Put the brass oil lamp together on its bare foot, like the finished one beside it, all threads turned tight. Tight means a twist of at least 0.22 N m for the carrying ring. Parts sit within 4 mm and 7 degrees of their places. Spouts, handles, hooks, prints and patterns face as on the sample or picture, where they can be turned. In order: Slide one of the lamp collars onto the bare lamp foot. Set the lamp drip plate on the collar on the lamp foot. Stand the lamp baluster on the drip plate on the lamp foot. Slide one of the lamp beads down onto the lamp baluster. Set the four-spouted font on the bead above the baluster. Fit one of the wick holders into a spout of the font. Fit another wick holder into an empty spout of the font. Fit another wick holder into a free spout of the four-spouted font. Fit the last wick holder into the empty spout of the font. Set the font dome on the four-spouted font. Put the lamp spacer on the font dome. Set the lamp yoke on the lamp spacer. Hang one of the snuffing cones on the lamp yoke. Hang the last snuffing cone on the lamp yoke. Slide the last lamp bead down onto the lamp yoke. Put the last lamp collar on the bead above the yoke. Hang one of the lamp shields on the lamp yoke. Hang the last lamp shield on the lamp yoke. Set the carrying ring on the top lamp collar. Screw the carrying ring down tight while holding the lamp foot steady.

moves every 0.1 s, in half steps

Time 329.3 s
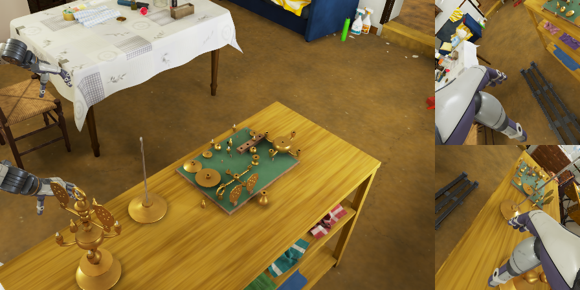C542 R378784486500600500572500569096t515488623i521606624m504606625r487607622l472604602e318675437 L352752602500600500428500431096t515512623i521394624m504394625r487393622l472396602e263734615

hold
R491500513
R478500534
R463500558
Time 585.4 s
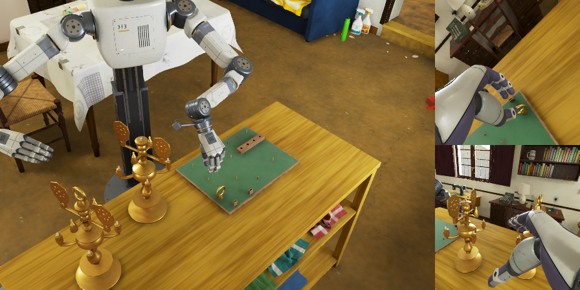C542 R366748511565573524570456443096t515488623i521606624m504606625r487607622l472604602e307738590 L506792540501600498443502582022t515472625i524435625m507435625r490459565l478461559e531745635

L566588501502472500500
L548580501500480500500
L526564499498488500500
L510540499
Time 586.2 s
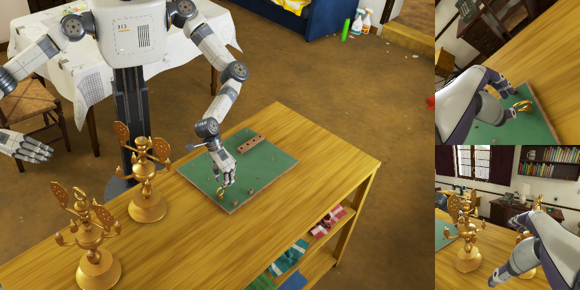C542 R366748511565572524570456443096t515488623i521606624m504606625r487607622l472604602e307738590 L516810540501600498431502572022t515472625i524435625m507435625r490459565l478461559e528752637

L500534500
L500542502e492508497
L500532500
L500518500
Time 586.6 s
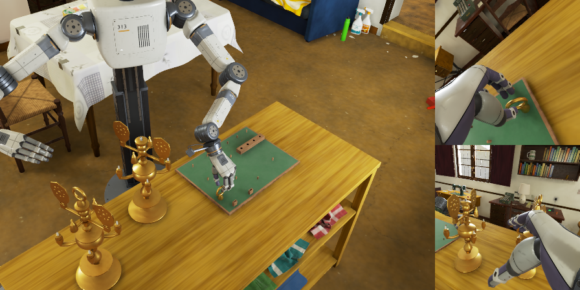C542 R366748511565572524570456443096t515488623i521606624m504606625r487607622l472604602e307738590 L516817540501600498431502572022t515472625i524435625m507435625r490459565l478461559e526754637

hold
hold
hold
Lt500493500i500505500m500505500
hold
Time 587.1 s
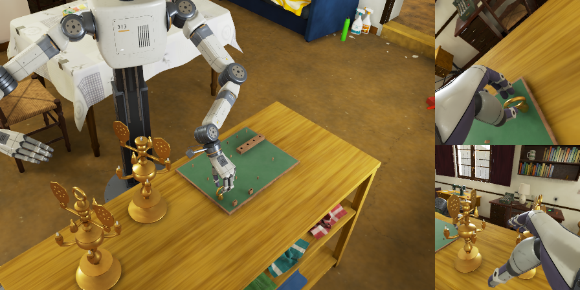C542 R366748511565572524570456443096t515488623i521606624m504606625r487607622l472604602e307738590 L516818540501600498431502572019t515470625i524436625m507436625r490459565l478461559e526754637

Lt500494500i499505500m500505500
Lt500494500i499505500m500506500
Lt500494500i500505500m500505500
Lt500494500i500506500m500506500
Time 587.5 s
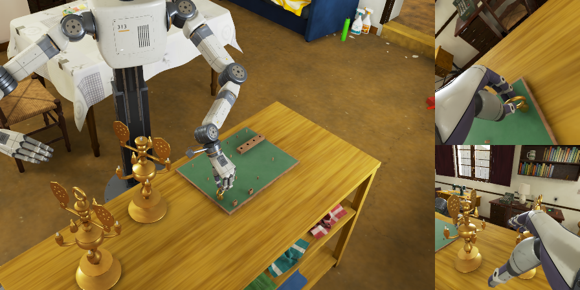C542 R366748511565572524570456443096t515488623i521606624m504606625r487607622l472604602e307738590 L516818540501600498431502572006t515464625i524442626m507443626r490459565l478461559e526754637

Lt501496498i500502499m499502499
Lt501491496i499503498m499503497r500500499l501500499
L500492500t501489496m499503497r500500497l501500497
L500476500t501491497m500504498
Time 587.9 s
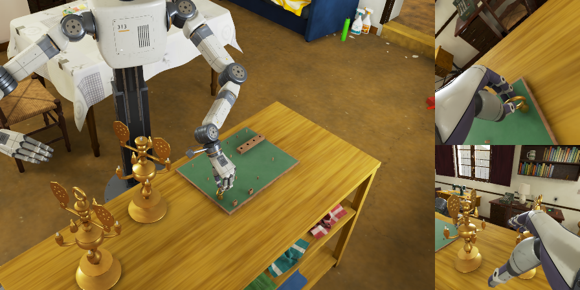C542 R366748511565572524570456443096t515488623i521606624m504606625r487607622l472604602e307738590 L516818540501600498431502572005t515462624i524442625m506443625r490459564l479461558e526754637

L500452500i499504499r500500497l500500497
L496430500500502500500r500500497
L482414496502508500500l500500498
L463406492502518500500r500500497l500499498
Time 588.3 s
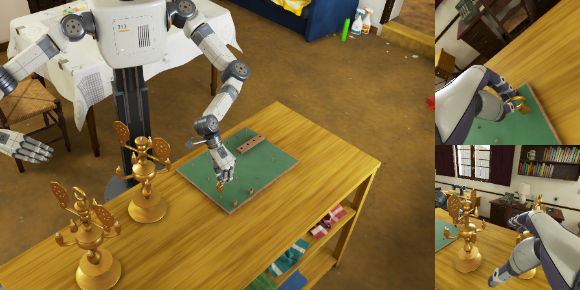C542 R366748511565572524570456443096t515488623i521606624m504606625r487607622l472604602e307738590 L515805540501600498432502573004t515462624i524442626m507443625r490460560l479460555e529750637

L445408490500526500500e512464483
L433410487500532500500e508462479
L429414486500534500500r500499499l500499498
L429414486500534500500
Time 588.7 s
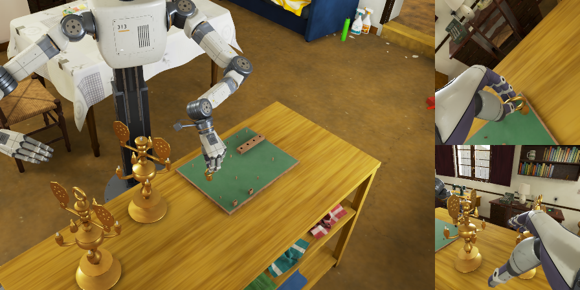C542 R366748511565572524570456443096t515488623i521606624m504606625r487607622l472604602e307738590 L503787538501600498448502585004t515462624i524442626m507443625r490459558l478459553e531743633

L429416486500534500500
L429416486502534500500r499499499
L427414486500534500500
L429412486500534500500e486456464
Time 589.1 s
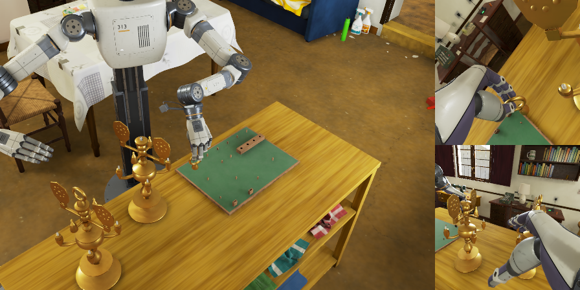C542 R366748511565572524570456443096t515488623i521606624m504606625r487607622l472604602e307738590 L489770535501600498470502595004t515462624i524442626m507443625r490458557l478459552e529737627

L429416488500534500500e484454464
L429414486500534500500
L429416486500534502500
L429416486500534502500
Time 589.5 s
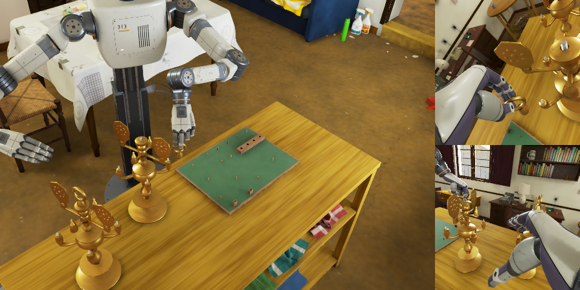C542 R366748511565572524570456443096t515488623i521606624m504606625r487607622l472604602e307738590 L474753532500600498493502600004t515462624i524442626m507443625r490458557l478459552e524728619

L429414486500534500500
L429414486500534500500
L429414488500534500500
L429416488500534502500
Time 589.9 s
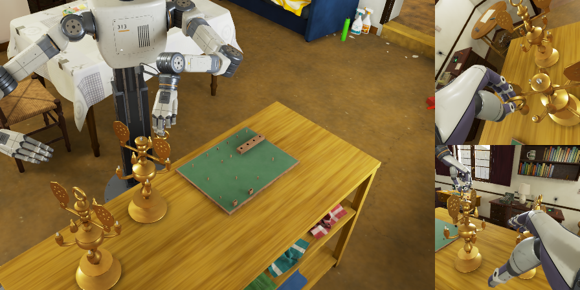C542 R366748511565573524570456443096t515488623i521606624m504606625r487607622l472604602e307738590 L460736529500600498516502599004t515462624i524442626m507443625r490458557l478459552e517719611

L429420486500532500500
L429430486500532500500
L443458490500526500500
L466498494500516502500t500493498i499505498
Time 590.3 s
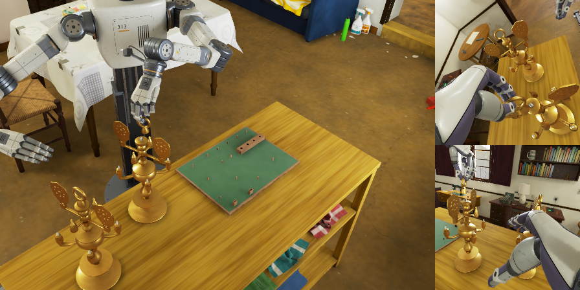C542 R366748511565572524570456443096t515488623i521606624m504606625r487607622l472604602e307738590 L447723527499600498537502593004t515462624i524442626m507443625r490458557l478459552e507710605

L488522497
hold
L502506500498500500500
hold
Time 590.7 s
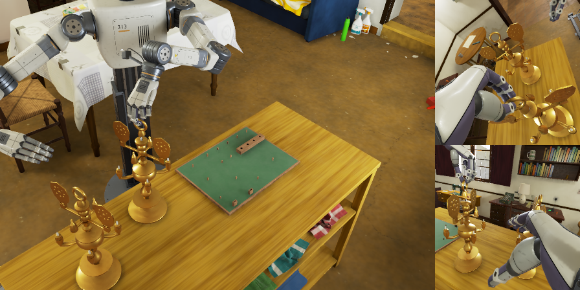C542 R366748511565573524570456443096t515488623i521606624m504606625r487607622l472604602e307738590 L445726526499600498539502592004t514463625i523443625m507443625r490458557l478459552e506712605

hold
L500498500
Le506492503
hold
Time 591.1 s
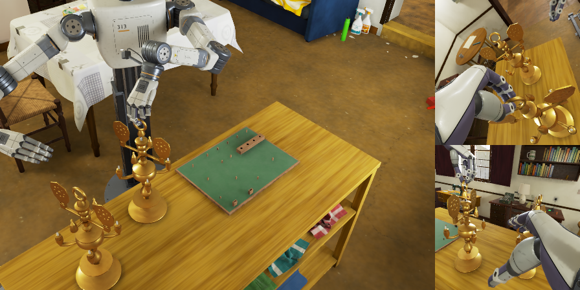C542 R366748511565572524570456443096t515488623i521606624m504606625r487607622l472604602e307738590 L445726527499600498540502592004t514463625i523443625m507443625r490458557l478459552e506712605

hold
L500506502496502504500
L500512504489502505500
L502516504489502505500
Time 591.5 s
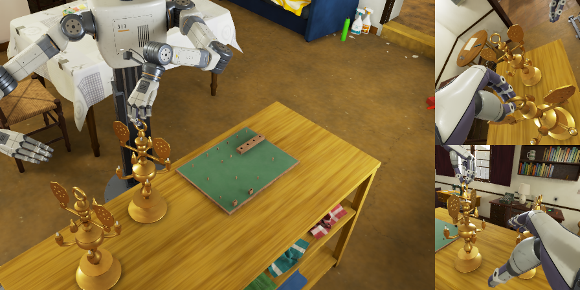C542 R366748511565572524570456443096t515488623i521606624m504606625r487607622l472604602e307738590 L445727527497600495540506591004t514463625i523443625m507443625r490458557l478459552e508714606

L502514504494500503500
L502514502
L500512500498500500500
L498508500
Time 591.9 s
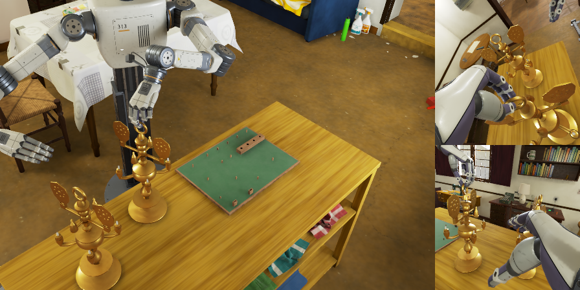C542 R366748511565572524570456443096t515488623i521606624m504606625r487607622l472604602e307738590 L445729527496600492540509591004t514463625i523443625m507443625r490458557l478459552e510717607

L500504500500502500500
L502500500500516500500
L504500500500530500500
L504500498500538500500
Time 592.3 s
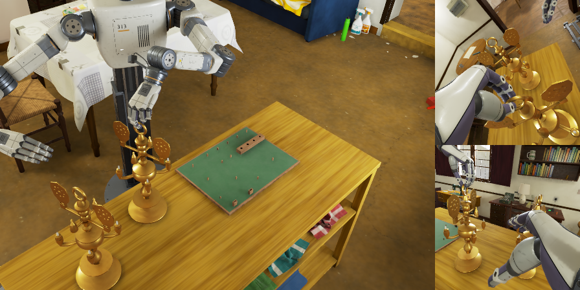C542 R366748511565572524570456443096t515488623i521606624m504606625r487607622l472604602e307738590 L445730527495600492549510586005t515463625i523443625m507443625r490458557l478459552e510717608

L502500498500540500500
L502500500500542500500
L502500500500538500500
L502500500500524502500
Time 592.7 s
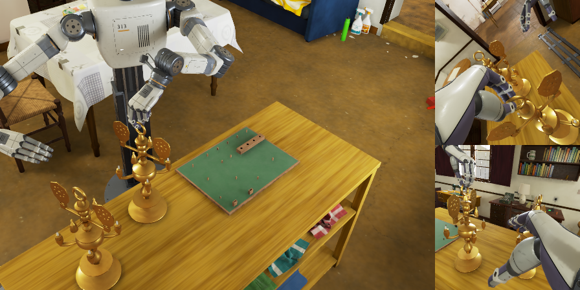C542 R366748511565572524570456443096t515488623i521606624m504606625r487607622l472604602e307738590 L445730527493600493571510570005t516463625i523442625m507444625r490458557l478459552e509718607

L502500500500510500500
L502500500500502500500
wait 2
Lt499496499i500503499m500502499
Lt500499500i500500501m500501500
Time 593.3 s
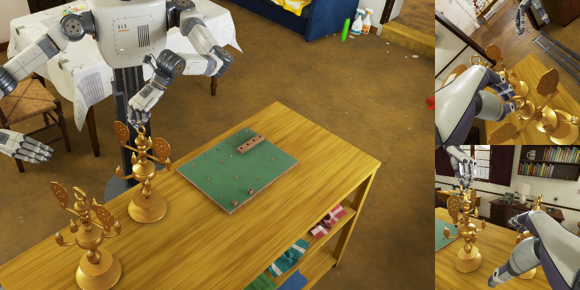C542 R366748511565572524570456443096t515488623i521606624m504606625r487607622l472604602e307738590 L445730527493600494574510567005t515463625i524442625m507443625r490458557l478459552e509718607

Lt500502500i500498500m500498500
Lt500504500i500496500m500496500
Lt500511499i500490499m500489499r500500502l500500502
Lt500522500i500479500m500479500l501502503
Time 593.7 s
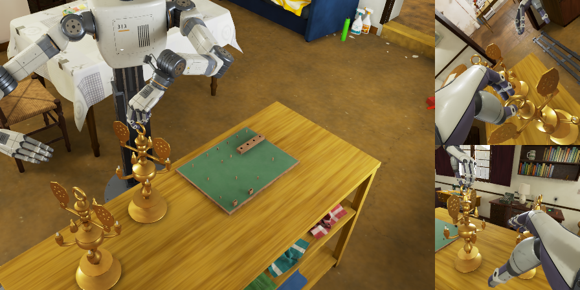C542 R366748511565572524570456443096t515488623i521606624m504606625r487607622l472604602e307738590 L446730527493600494574510567021t516471624i524434625m507435625r490458558l478459553e509718607

Lt500527500i500474500m500476500r500502506l501502503
Li500483500m500481500r500501505l500501502
Lr500500503l500500502
Lr500500502
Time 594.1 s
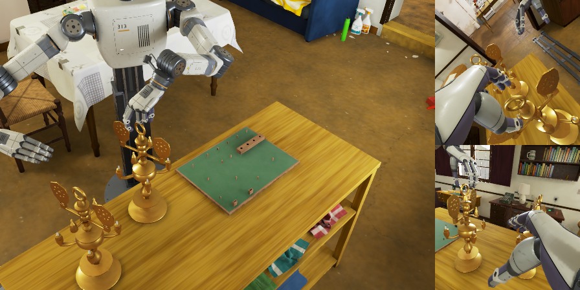C542 R366748511565572524570456443096t515488623i521606624m504606625r487607622l472604602e307738590 L445730527493600494574510567066t515494625i524413626m507413625r490459563l478460556e509718607

Lr500500502l501500502
hold
Lr500500502l500500502
Ll500500502
L500494500
L500484500
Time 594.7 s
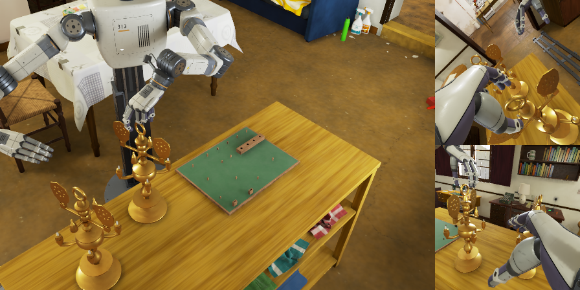C542 R366748511565572524570456443096t515488623i521606624m504606625r487607622l472604602e307738590 L445729527493600494574510567067t515495625i524413626m507412625r490459566l478461559e509718607

L500474500
L500472500
L500472500
L500472500
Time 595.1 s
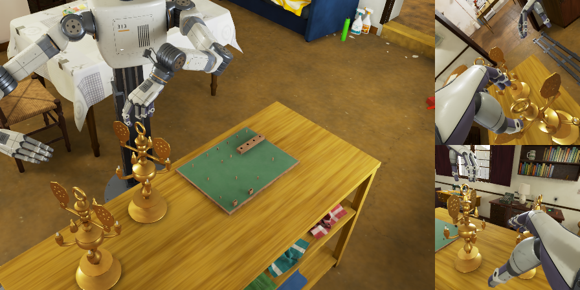C542 R366748511565572524570456443096t515488623i521606624m504606625r487607622l472604602e307738590 L445724527493600494574510567067t515495625i524413626m507412625r490459566l478461559e508715606

L500478500
L500488500
hold
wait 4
L500502500
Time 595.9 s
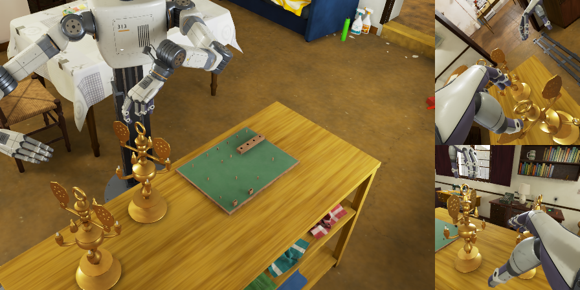C542 R366748511565572524570456443096t515488623i521606624m504606625r487607622l472604602e307738590 L446721527493600494574510567067t515495625i524413626m507412625r490459566l478461559e507713606

hold
L500502500
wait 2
L502500500
L508500501 B500499498
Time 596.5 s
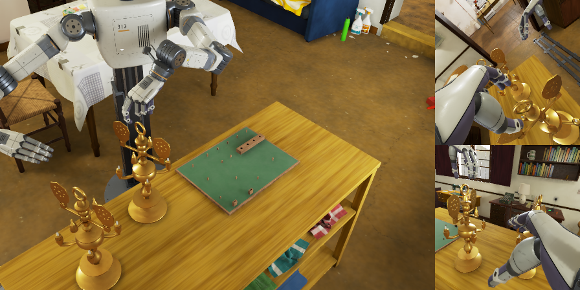C542 R366748511565572524570456443096t515488623i521606624m504606625r487607622l472604602e307738590 L446722527493600494574510567067t515495625i524413626m507412625r490459566l478461559e507713606

L514500504500498500500 B500498495
L519500508500496500500 B501497492
L525500511500496500500 B502497490
L533502512500494500500 B502496487
